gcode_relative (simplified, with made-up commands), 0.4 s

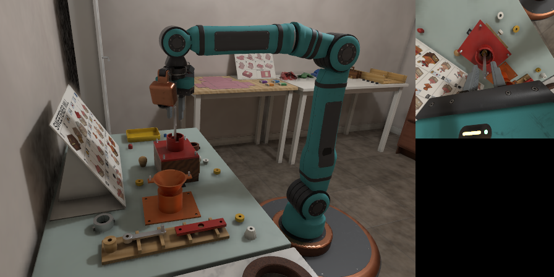R 602 -150 213, -1 0 -100, -71 71 0, 27. Base. Camera 957 650 506, -47 -79 -39, -87 50 4

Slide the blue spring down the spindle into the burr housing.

G91 G1 X-3.0 Y-8.1 Z49.8 A0.7 B-0.7 C-1.0 S27.1
